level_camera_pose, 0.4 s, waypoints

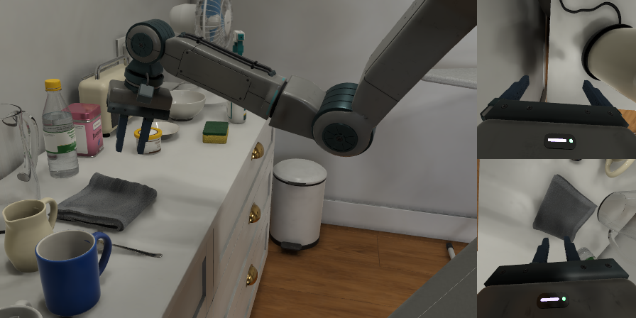R -200 342 840, -25 97 6, -93 -22 -30, 30. L -421 308 -5, 0 100 0, 22 0 98, 110. Camera 1266, 1 40 92, 100 -3 0
R450586460475597506407478470030 L395577249500600500522500598110

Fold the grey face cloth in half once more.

R451585461476597506407479470030
